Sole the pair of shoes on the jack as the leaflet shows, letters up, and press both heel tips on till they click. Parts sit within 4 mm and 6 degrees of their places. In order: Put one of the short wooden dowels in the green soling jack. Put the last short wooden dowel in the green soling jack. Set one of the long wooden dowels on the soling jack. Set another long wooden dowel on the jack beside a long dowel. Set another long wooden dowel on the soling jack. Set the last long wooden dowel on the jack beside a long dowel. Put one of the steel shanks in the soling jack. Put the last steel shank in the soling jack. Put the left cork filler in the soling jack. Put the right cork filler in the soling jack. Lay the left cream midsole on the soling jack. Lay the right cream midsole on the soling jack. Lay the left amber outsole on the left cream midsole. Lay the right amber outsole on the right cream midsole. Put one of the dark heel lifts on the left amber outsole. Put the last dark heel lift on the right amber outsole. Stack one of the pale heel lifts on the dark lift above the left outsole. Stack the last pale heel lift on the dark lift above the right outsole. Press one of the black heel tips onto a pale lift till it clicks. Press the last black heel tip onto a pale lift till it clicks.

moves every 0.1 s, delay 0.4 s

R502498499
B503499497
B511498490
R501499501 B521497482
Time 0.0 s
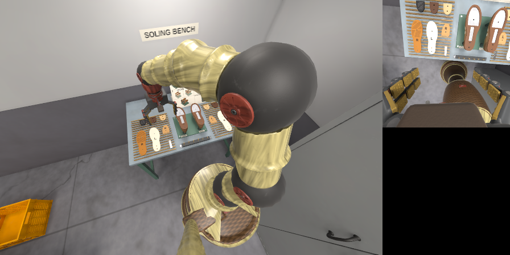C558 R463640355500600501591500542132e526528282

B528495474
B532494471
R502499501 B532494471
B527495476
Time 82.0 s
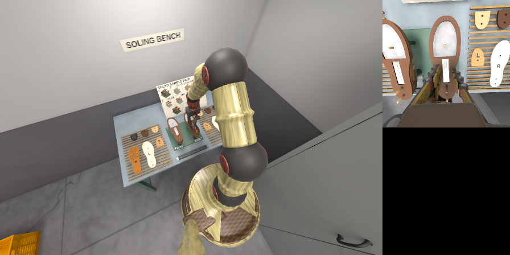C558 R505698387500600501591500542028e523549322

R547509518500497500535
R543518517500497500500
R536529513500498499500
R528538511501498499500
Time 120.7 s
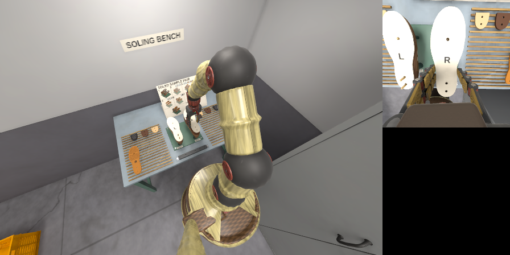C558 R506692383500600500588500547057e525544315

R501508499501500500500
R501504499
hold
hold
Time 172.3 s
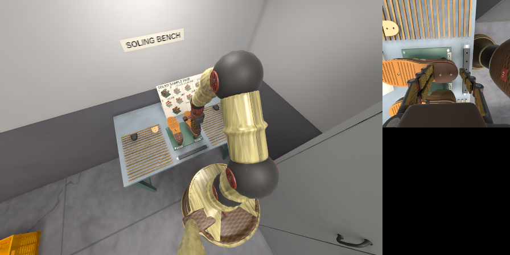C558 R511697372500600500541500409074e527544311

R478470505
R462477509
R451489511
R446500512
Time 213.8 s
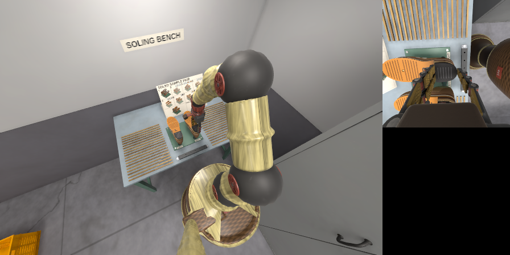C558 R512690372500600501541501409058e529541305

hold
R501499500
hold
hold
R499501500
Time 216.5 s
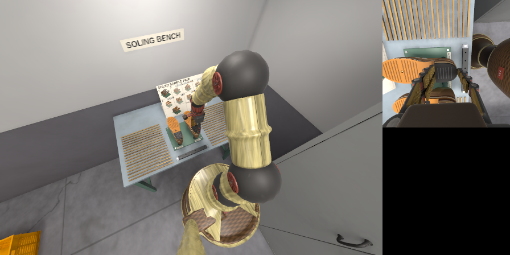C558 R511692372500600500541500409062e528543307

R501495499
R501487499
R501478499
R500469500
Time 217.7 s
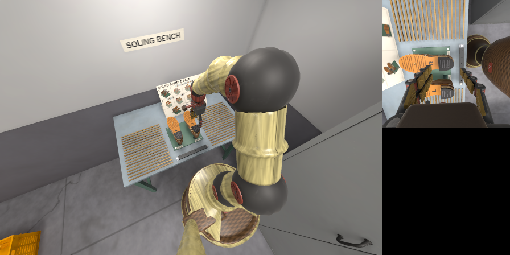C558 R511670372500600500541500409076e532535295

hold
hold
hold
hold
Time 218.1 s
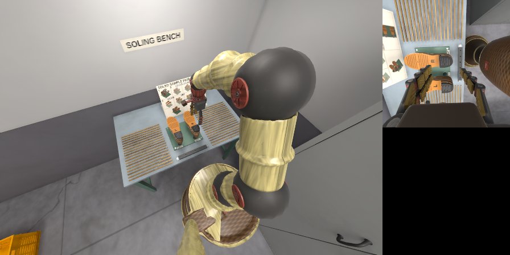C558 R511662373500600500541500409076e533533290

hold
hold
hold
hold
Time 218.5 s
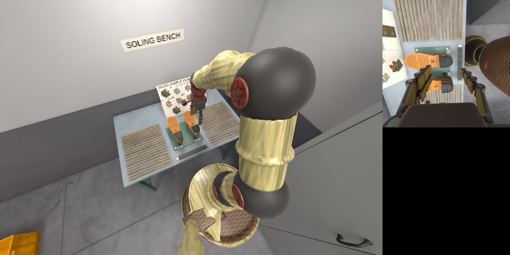C558 R511662373501600500541500409076e533533290

hold
hold
hold
hold
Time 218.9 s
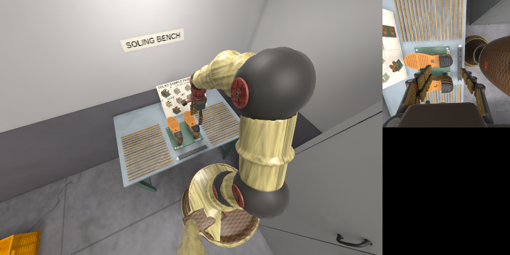C558 R511662373501600500541500409076e533533290

done
